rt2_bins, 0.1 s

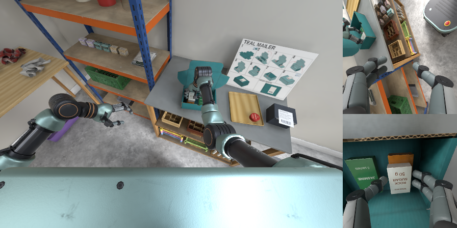R 627 -140 44, 16 6 -98, 15 99 8, 53, tips 0 -36 145, 12 35 147, -12 35 147. L 400 228 173, 28 -50 -82, -56 61 -56, 55, tips 0 37 146, 12 -35 146, -12 -35 146. Base. Head 0 60. Camera 120 2 687, 50 0 -87, 0 -100 0

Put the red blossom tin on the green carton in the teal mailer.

0 128 127 139 128 128 128 146 128 128 128 128 128 128 128 128 128 128 128 128 128 128 128 143 128 128 128 128 128 128 128 128 128 128 128 128 128 128
